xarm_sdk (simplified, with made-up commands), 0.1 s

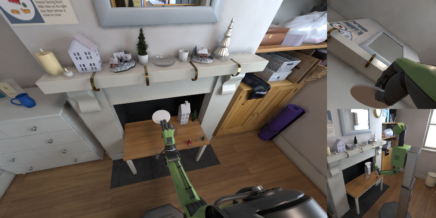R 569 -129 482, 100 -5 0, 0 0 100, 3, tips 15 35 124, 25 53 126, 6 55 125, -10 41 59. Base. Head -14 45. Camera 129 -20 1052, 69 -17 -70, -25 -97 0
arm.set_servo_cartesian([569.1, -129.2, 481.7, 90.1, -0.2, 87.1])
arm.set_gripper_position(30)
arm.move_thumb(15.1, 35.3, 124.4)
arm.move_index(24.6, 52.7, 125.6)
arm.move_middle(6.4, 54.6, 125.2)
arm.move_ring(-9.9, 41.4, 58.7)
base.move(0.0, 0.0, 0.0)
head.move(-14.3, 44.8)

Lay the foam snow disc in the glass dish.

arm.set_servo_cartesian([567.8, -130.0, 487.0, 90.0, -0.2, 87.0])
arm.set_gripper_position(0)
arm.move_thumb(16.6, 42.0, 122.6)
arm.move_index(23.1, 48.1, 124.6)
arm.move_middle(6.1, 52.6, 124.0)
arm.move_ring(-9.9, 40.9, 59.4)
base.move(0.1, 0.0, 0.0)
head.move(-14.2, 44.7)
